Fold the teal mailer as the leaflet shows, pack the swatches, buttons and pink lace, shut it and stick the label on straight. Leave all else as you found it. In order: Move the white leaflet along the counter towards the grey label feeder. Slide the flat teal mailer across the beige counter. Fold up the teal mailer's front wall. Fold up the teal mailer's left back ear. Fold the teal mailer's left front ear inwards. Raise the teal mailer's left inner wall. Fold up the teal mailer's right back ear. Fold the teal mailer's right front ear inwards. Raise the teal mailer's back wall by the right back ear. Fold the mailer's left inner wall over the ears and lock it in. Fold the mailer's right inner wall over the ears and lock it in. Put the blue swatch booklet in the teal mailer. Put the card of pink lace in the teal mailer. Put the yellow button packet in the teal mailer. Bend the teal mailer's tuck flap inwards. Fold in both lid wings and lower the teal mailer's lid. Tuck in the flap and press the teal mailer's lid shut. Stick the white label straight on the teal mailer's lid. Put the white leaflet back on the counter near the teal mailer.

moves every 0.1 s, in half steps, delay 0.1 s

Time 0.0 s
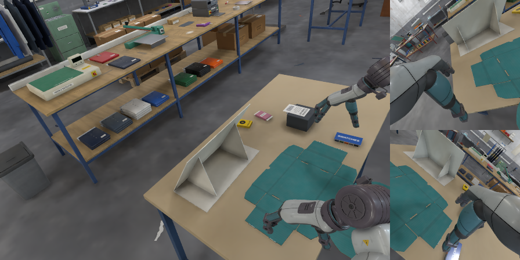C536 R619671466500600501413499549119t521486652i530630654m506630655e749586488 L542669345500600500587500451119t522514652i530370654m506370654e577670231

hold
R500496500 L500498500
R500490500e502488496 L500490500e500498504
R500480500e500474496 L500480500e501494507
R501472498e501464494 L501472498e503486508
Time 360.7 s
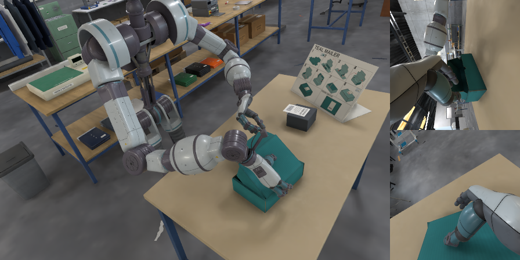C536 R550688417553564555524552418099t521499653i530618655m506618654e410674447 L542681484557549434566521572026t521465653i530419655m505419654e522651650

L459468466485460542500e362618440
L458466460483460541500t500502500i500499500m500498500e362606422
L456466459483458543500t500501500m500499500e364594410
L454464458483458543500t500502500i500498500m500498500e370580399
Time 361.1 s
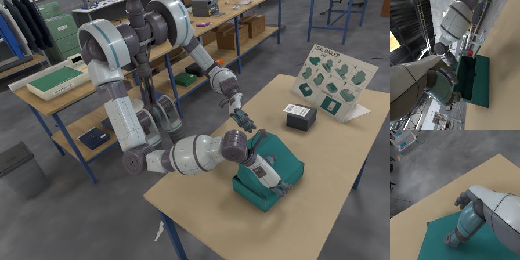C536 R550688417553564555524552418099t521499653i530618655m506618654e410674447 L532674477555564446525548584029t521467653i530418655m505417654e487679634

Rt499500500 L454464458483458543500t500501500i500499500m500499500e379566395
L452462457482458545500t500502500i500498500m500498500e390552390
Rt499499500 L452462457482458545500t500501500i500499500m500499500e404538390
L458466460484462539500t500502500i500498500m500499500e425526396
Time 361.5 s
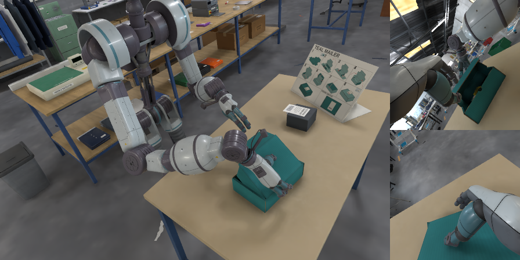C536 R550688417553564555524552418099t521498653i530618655m506618654e410674447 L523668470549574453486559579032t521468653i530416655m505416654e469689617

L462470465487466534500t500501500e447516410
L471478474491474527500e473508434
L481482481493484519500e499504459
L489492490495492509500e507502481
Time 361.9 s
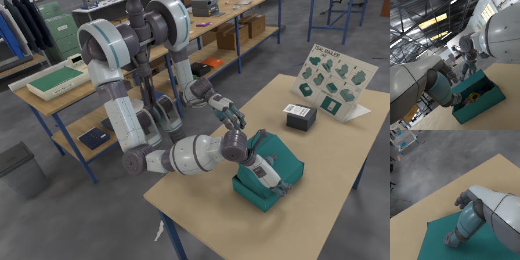C536 R550688417553564555524552418100t521498653i530618655m506618654e410674447 L515662464540581457451558565034t521469653i530415655m505415654e457693599

Le505502494
L499498497500500500500
hold
Rt499501500m500499500 Li500501500
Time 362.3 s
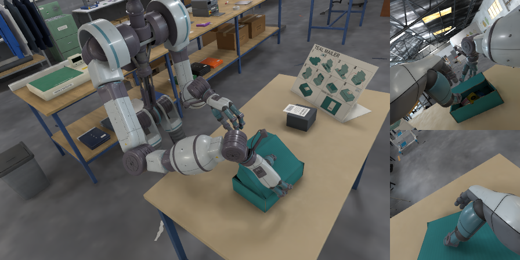C536 R550688417553564555524552418100t521497653i530618655m506618654e410674447 L514661462538582457446557562034t521469653i530414655m505415654e457694596

R499500502502500501500i500499500 L508510493504500505500e528498494
R500500504504500500500 L517522484511500510500m500501500e565496482
L524530479512500511500t500498500i500502500e583494479
Rt499501500 L525536477512500511500t501500500i500501500e582492484
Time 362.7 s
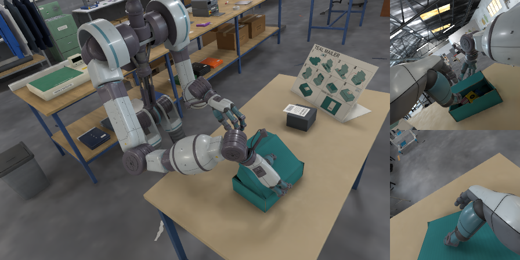C536 R550687418553563556524553418099t521498653i530617655m506617654e411674447 L515663461535585460444553564034t521469653i530415655m505415654e464693594

Rt499501500 L519534481506500505500t500497500i500503500m500503500e572490499
Rt499502500 L514528485498500499500t500496499i500504499m500502499e545492514
L510526489496500495500t500501500i500501500m500501500e513496518
L506516492494500495500t500499500i500503500m500503500e498498517
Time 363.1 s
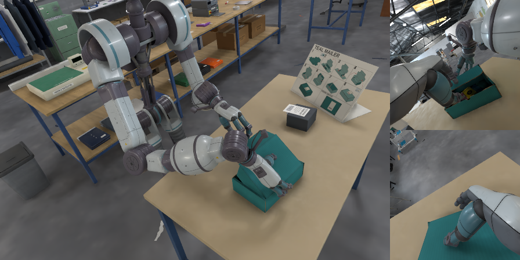C536 R550688418553563557523554419099t522498653i530617655m506617654e411674447 L520671457532588464442548566028t521467653i530418655m505418654e478692594

L505510494494500495500t500497501i500504501m500504501
L505508496494500495500i500505500m500505500
Rt498500500 L505506496494500495500t500496500i500506500m500505500
L502506496494500495500t500495500m500505500
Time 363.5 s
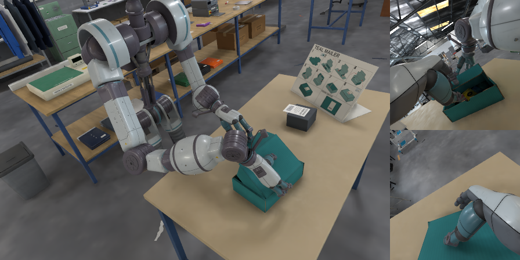C536 R550688418553563557524553419098t522499653i530617655m506617654e411674447 L521673455536585461444553564022t522464653i530423655m505422655e478691597

L502504496494500495500t500495500i500505500m500505500
Rt497501500 L504504497494500495500t500495500
Lt500498500i500502500m500501500
L501502498t500495498i500504498m500502499
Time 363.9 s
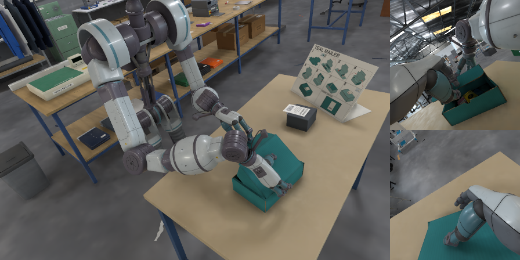C536 R550688418553563557523553419098t522499653i530617655m506617654e411674447 L522674454539581457446558561011t522459653i530428655m505428654e476691599

Lt501490497i500506498m500504499
Lt501490497i500506498
Lt500492498i500505499m501503499
Lt499506502i500494501m500497501
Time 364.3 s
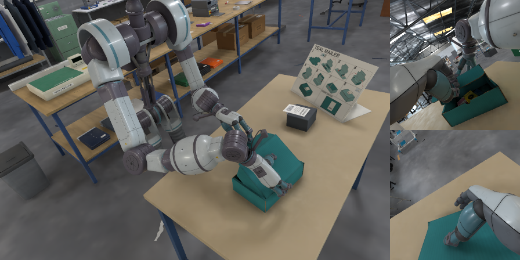C536 R550688418553563557523553419098t522499653i530617655m506617654e411674447 L522674454539581456447559561000t522450651i530434653m505431654e475691599

Lt499506502i500495501m500497501
hold
hold
R497500501504504502500t499502500i500498500m500498500 L504500497494500495500
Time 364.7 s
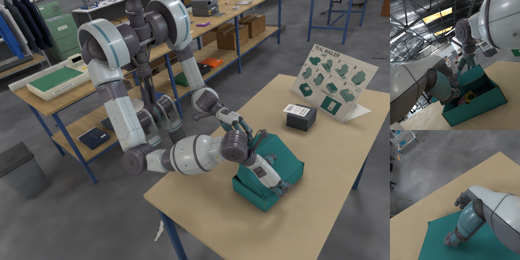C536 R550688418553563557523553419098t522499653i530617655m506617654e411674447 L522674454539581456447559561006t521455653i530429654m506429654e475691599

R497500501509506505500t499504500 L508500493488500489500
R496500503509506505500t500511501i500493501m500496500 L510506494482500486500
R498500504t501517501i500490501m500494500 L508514493482500486500
R497502505496500500500t500513501i500493501m500495500 L505524494489500490500
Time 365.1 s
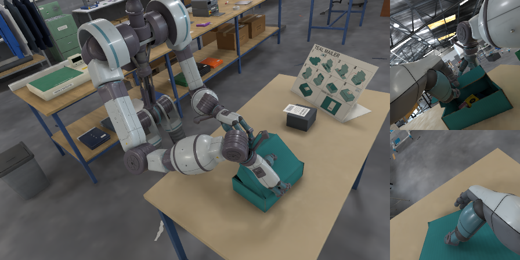C536 R550688418554561558519558421093t522502653i530614655m506617654e412674447 L524674453544575450451567556007t521456653i530429654m506428654e472692601

R499504506489496499500t499506500i500498500 L505526496494500495500t500498500
R500504504488494496500t498498500i500503500m500497500 L505528494e489502503
R503504504490494497500t497492499i500506499m500499500 L506528492e496502498
R502504501494496499500t497488499i500508499m500501500 L509528491t501497500i500499501e500500496
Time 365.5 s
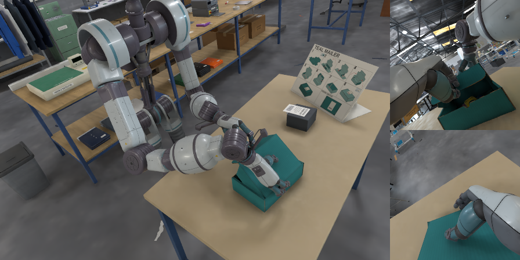C536 R549688418554563556522553418080t525512654i530608656m506615654e410674447 L525679451548569446454572552007t521457653i530430654m506429654e467692603

R502500501496498498500t497488499 L510526489t500499500i500498501e518498500
Rt497491499 L510528489i500497501e536496500
L513528489t500501500e527498496
Rt499499500m499500500 L514520485i500497501e513500489
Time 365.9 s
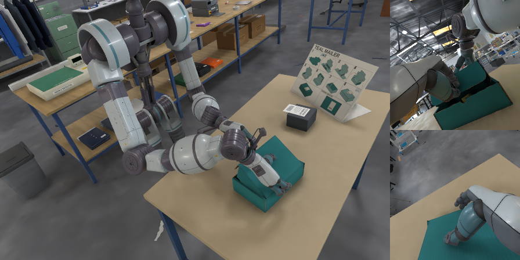C536 R550689419553565555524551417097t522500653i530616655m507617654e410675447 L526685450548569446454572552005t521454653i530430654m506428654e470692604

Rt500501500m499499500 L514518485
hold
Rm498496500 L505506496i500497501
Rm498495500
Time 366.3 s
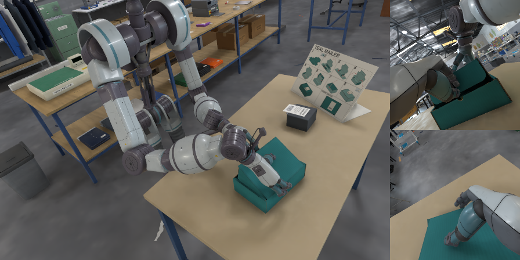C536 R550688418553565554524550417099t521499653i530616655m507620654e410675447 L528688447548569446454572552006t521455653i530429654m506429654e471692602

Rm498494500
R500504500t500499500i500502500m498495501 L505504496m500499501
R502506496502502501500 L508508493502502501500
R503510495i500501500m498495501 L513512493502504501500
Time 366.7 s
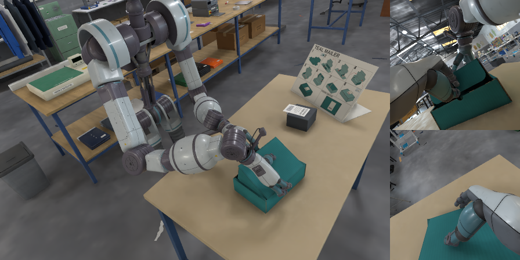C536 R550688418553565554524550417099t521499653i530617655m506619654e410675447 L529688447548569446455572552006t521455653i530429655m506429654e471692602

R502512501494500499500 L507516499m500498501
R498514508484496496500m498495500 L500520504502502501500
R495512513479494494500 L494518508m500497501
R495514513479496494500m499497500 L494512508
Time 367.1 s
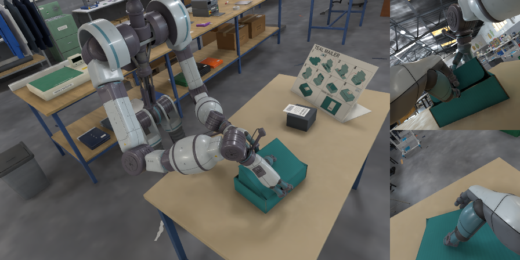C536 R550690418554568550527542413099t524498653i530618655m505617655e406676448 L529692448547569445456572553006t521455653i530428655m506431654e472692604

R497512510486498497500t497501500e480506503 L498506504
Rt496501500 Li501498501m500496502
Rt495501500 L504500497m500495502
R500508504m499498500
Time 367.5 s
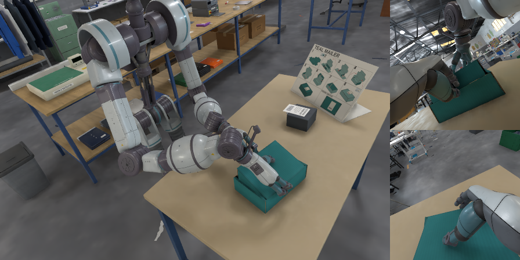C536 R550691418555570545529534411099t524498653i530618655m505617655e404676448 L528693449547570445456572554005t521455653i530429655m506431654e471692605

Rt494501500 L500498500m500494502
L491492513i500498500
Rt494501500 L479484527t500501500i500498500m499494501
Rt494502500m500499500 L472472537t500504500i499497500m500496500e494492538
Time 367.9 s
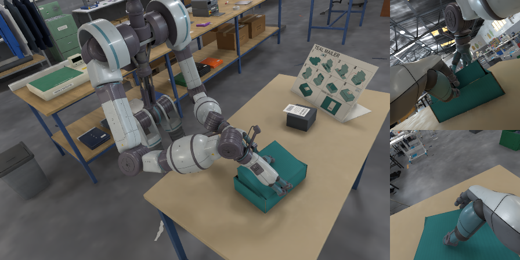C536 R550691419555570545529535411099t523498653i530618655m505616655e404676448 L527692450547570445456572554008t521455653i531427655m506426656e470691606

R498504504498500499500t494501500m500500499 L472458537t500502500i499500500m500502499e501492537
R501506503492500498500 L478438529t500504500i500497499m500500499e513494523
R499512502485500494500t495501499i500501500m501501499 L484426519t500501500i500500499m500501499e522496509
R499512502477500493500m501501500 L490428511t500504500i500496500m500496500e525496499
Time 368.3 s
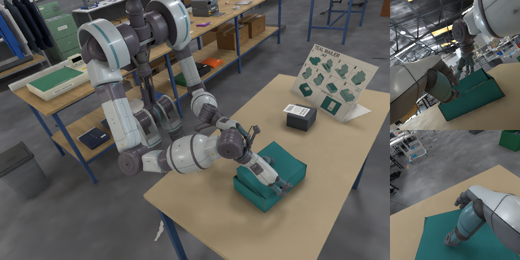C536 R550692419556571543529531410100t520497653i530618655m505617654e403677449 L521681458546570445456572554014t521459653i530425655m506425655e471690613

R498514504473500491500t499501500i500500499 L494450508t500507500i500493500m500493500e520498497
R496518507471500490500t501503501i500499500m500501501 L496476503t500510500i500490500m500491500
R496518507471500490500t501504501m500500501 Lt500511500i500489500m500490500
R499512506478498491500 Lt500511500i500489500m500489500
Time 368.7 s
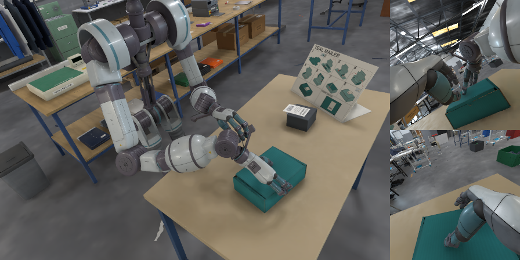C536 R549695419560574529531512406101t521496653i530618654m506618654e397680453 L520672459546570445455572554030t521467653i530417654m506417655e474690612

R500510504485500494500t500504500 Lt500511500i500489500m500489500
R501512503490500497500 Lt501511500i500489500m500489500
Rt497505500 Li500493500
Rt495505501
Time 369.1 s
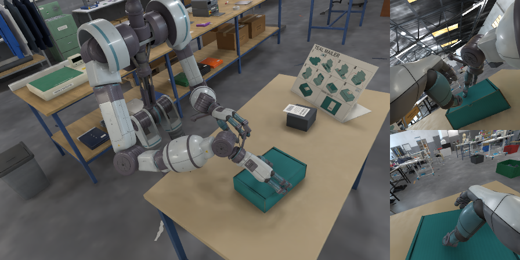C536 R548695420562575523532503405101t525496653i530618655m506618655e395681454 L519672459547570445456572554054t521479653i530404655m506404655e474690612

Rt494506501 Lt500502500
Rt493506501
R505512503t492506500
Rt492507500 L504500500
Rt491507500
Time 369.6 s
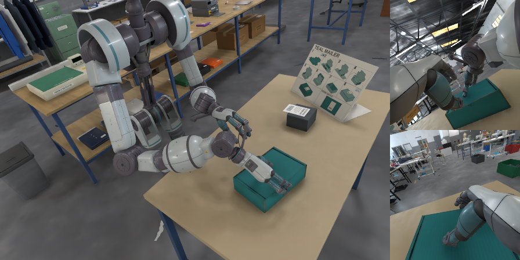C536 R548695420562574524533503406100t525497653i530618655m506618655e395681454 L519672459547570445456572554062t521483653i530401655m506401655e474690612

L504500497
Rt491507500
Rt490507500
L503500499
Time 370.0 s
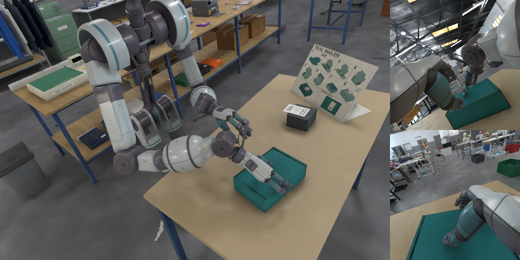C536 R549695420562574525533504406100t523498653i530618655m506618655e395681454 L520672459547570445456572554062t521483653i530401655m506401655e474690612

Rt489507500 Lt500501500i500498500m500501499
Lt500507501i498491502m500513494
Lt500518501i495480501m501532477
Rt489508500 Lt500524499i493479499m502540455
Lt500521498i494481497m502529450
Rt488508500 Lt500514497i496488497m502512465
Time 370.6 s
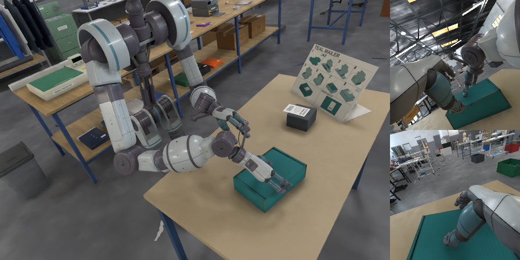C536 R549695420562574525532504405100t523498653i530618655m506618655e396681454 L520672459547570445456572554072t521500654i525382656m507434629e474690612

hold
Lt500503499m500500494
Rt488508500 Lt500501500
Lm500500499
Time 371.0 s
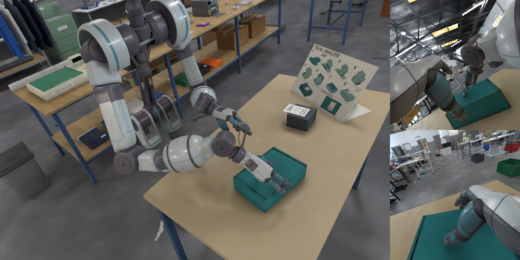C536 R549695420562574525532504405099t522498653i530618655m506618655e396681454 L520672459547570445456572554086t521514651i521370653m508445594e474690612

hold
R503502499 L511502510t500498501i500502501
R503476499 L527502530499498502500
R500452496489496499500t497504500i500497500m500497500e498488479 L545500552499496502500t500496501i500503501
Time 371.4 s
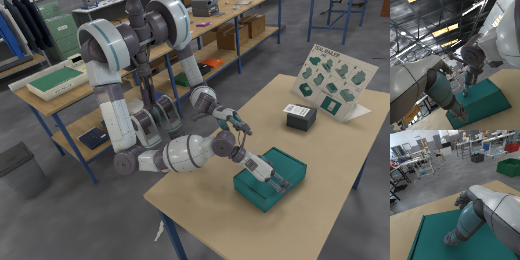C536 R549694420562574524532504405098t521499654i530618655m506618655e396681454 L520672460547570446456572554085t521514652i521371653m508445593e475689613

R494442495480484499500t506499500i500498500m500499500 L558500570499494502500t500496501i500503501
R487454491472470501500t508506501i500493501m500496500 L564502580498492504500t500494501i500506501e525468578
R480478485467460503500t504497500i500499500m500499500 L563506582500492504500t500496501i500507502m500500499
R478490482463456501500t502500500i500497500m500496500 L564502580501492503500t500489503i500512503m500500497
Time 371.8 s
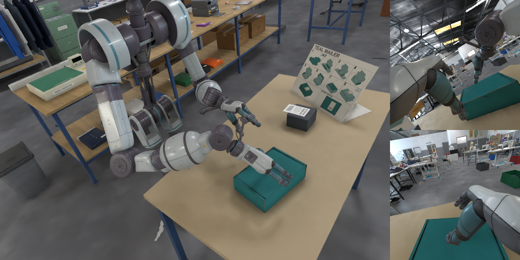C536 R547683418558579521546489412088t520506654i530613655m506615655e391674441 L534672477547570447451571551077t521508653i521377655m509446593e481682631

R475496483463452501500t501502499i500495499m500494499 L566504581501492503500t501500500i500502500m500501500
R475496483462452503500t501508500i500491500m500490500 L566504581501492503500t500499499i500500499m500500501e517458572
R477494484462452503500t500509500i500490500m500489500 L565504583501492503500t500498498i500497498e517454572
R476496485462452503500t500510500i500489500m500489500 L565504583499492502500t500494499i500499498e509454570
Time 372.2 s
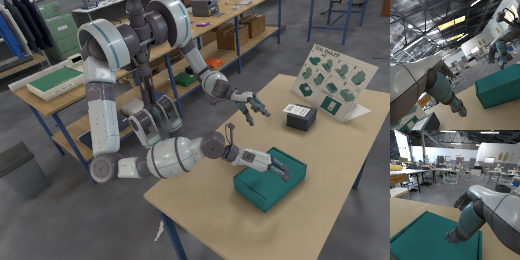C536 R542682415551585516570470435080t521508653i530608655m506608654e382663428 L547672492548571449447570548069t522504654i522385657m509446592e484675644

R475496483462452503500t500509500i500489500m500489500 L566504581499492502500t500494499i500502498
R475496483462450503500t500509500i500489500m500489500 L566504581501492503500t500493500
R475494483464450504500t500509500i500489500m500489500 L566504581501492503500t500497500i500505499e502452557
R475496483464452504500t500509500i500489500m500489500 L564504580501492503500t500496500i500507500e502452553
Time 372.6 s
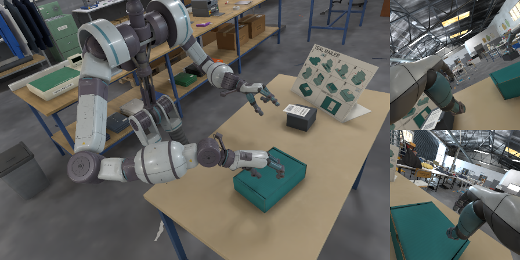C536 R537681411544590507588459476055t522519654i530594655m506594654e376644410 L562672511549572451444569545059t522496653i522388655m509446593e486665659

R474496485464454504500t500510500i500493500m500489500 L563504579501492503500t500497500i500504500e498456548
R474498485467456503500t500510500i500494500m500489500 L562506577501492503500t500494500i500504500e496460543
R477494484468458501500t500511500i500494500m500495500 L559502573500492500500t500496500i500503500e495464536
R479494485469460504500t500505500i500494500m500495500 L556502570499492502500t500496500i500505500
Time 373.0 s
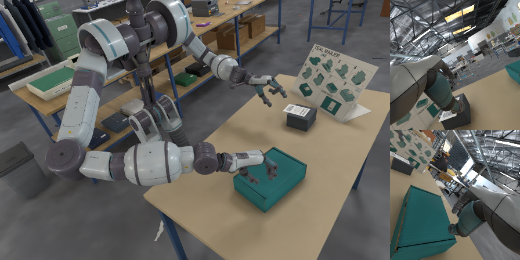C536 R532680407541591496590460519031t522530654i530583655m506580655e375621398 L576673528550573454440568542052t522492654i522394655m509446593e486654670

R481498488470462505500t500505500i500494500m500495500 L557504572501492503500t500497500
R483494489474466502500t500506500i500494500m500495500 L561500574501492503500t500495500i500504500
R488498494481474502500i500494500m500495500 L550502564i500504500
R491500495487484503500t500506500i500494500m500495500e504492497 L535502545500496500500t500496500i500504500
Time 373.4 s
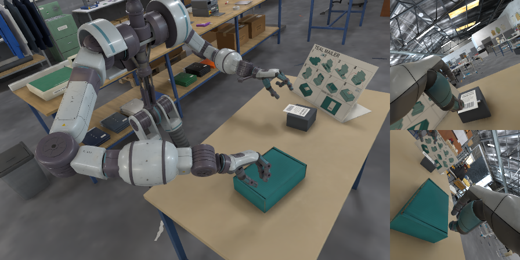C536 R527678404542589486579471553014t522540654i530574655m506573655e374613395 L590673546551574456436566539043t522486653i522399655m509446593e485644678

R496500498495492502500t500506500i500494500m500495500 L518502523t500496500i500504500
Rt500506500i500494500m500494500 Lt500496500
Rt500506500i500494500m500495500 L500502500t500495499i500506499m500500499
Rt500504499i500497499m500499499 Lt500489499i501512499m500501496
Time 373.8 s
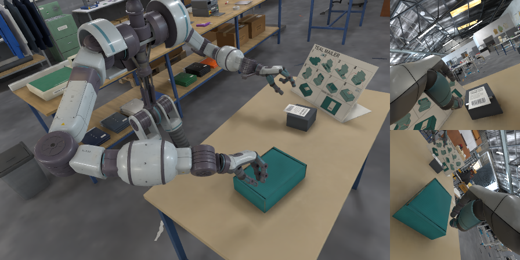C536 R526678403543589484577474559002t522546654i530568655m506568655e375612394 L593673550551574457436567538037t522482653i522403655m509446593e485644679

Rt500512496i500491497m500496498 Lt500501500i499500500m500501500
Rt501519493i499488495m500494497 Lt499503500i499495500m500500501
Rt502524490i499484493m500492496 Lt500505500
Rt502516494i499489495m500496498 L497502501m500499501
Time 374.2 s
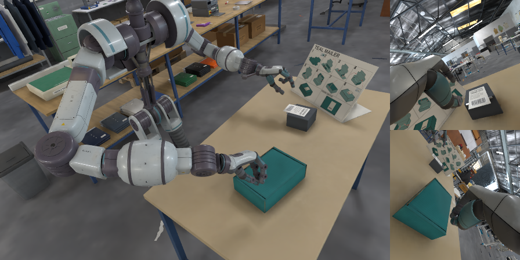C536 R526678403542589484577474559000t521552652i529564655m506562653e375612394 L593673550551574457436567538034t521479653i521405655m509446592e485644679

Rt501507498i500494498m500500501
Rt501500500i501498500m500502502
Ri501498499
Rt500500499i500498499
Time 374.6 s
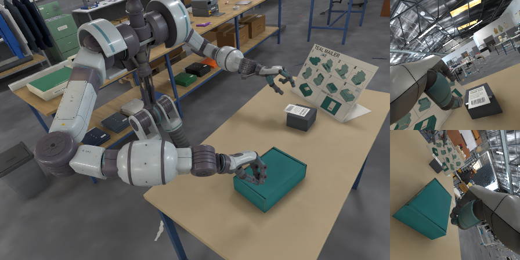C536 R526678403542589484577474559000t521551653i530565655m506563654e375612394 L593673550551574457436567538035t522480653i521404654m509446593e484644679

hold
Rt500502499 L500502500t500499500i500501500
L495516497498500499500t500498500
L486536493496500495500t500494500i501506500m500500499e456546475
L480550490495500493500t500498500i500502500m500501500
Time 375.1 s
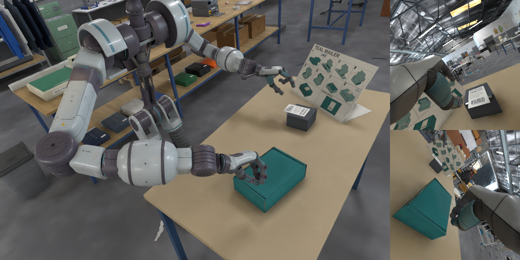C536 R526678403542589484577474559000t520550652i530565655m506563654e375612394 L593675550551574456436567538034t522479653i521404654m509446593e483646678

L479554489493500492500t500497500i501504500m500500501
L479558489493500492500t500497500i501504500m500500501
L477558488493500492500i500504500
L484550487493500492500t500497500i500504500
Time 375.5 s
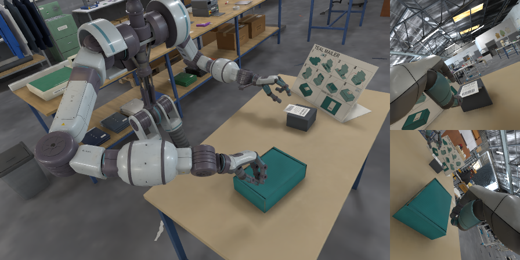C536 R526678403542589484577474559000t520550652i530565655m506563654e375612394 L588688547556568453440573534027t522475653i522410654m509446593e461666663

L494542486496500495500t500497500i500504500
L505526482497502496500t500497500
Rt501503500 L515512480t499497500i500504500
L523504481t499497500i500504500
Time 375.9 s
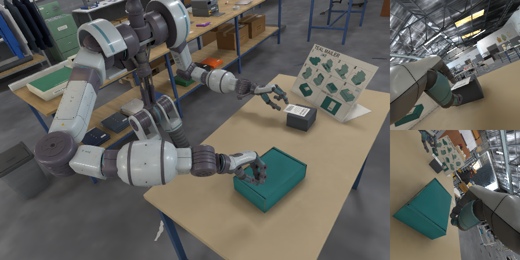C536 R526678403542589484577474559000t520550652i530565655m506563654e375612394 L587695544558564450444576532022t522471653i522414654m509446593e456674653

Ri500498499 L523502481t500497500
L523500481t500496500i500504500
Ri500497499 L521500481
L513498489t500496500
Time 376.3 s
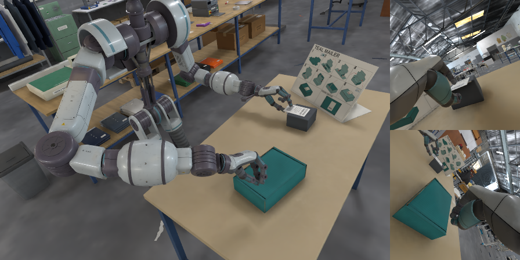C536 R526678403542589484577474559000t521551653i530565655m506563654e375612394 L592696540558564450444576532017t521468653i523417655m509446593e461675651

L504500497t501495499i501505499m500500498
Lt500501500i500499500m500500499
Lt500501500i500499500
Lt500502501m500500501
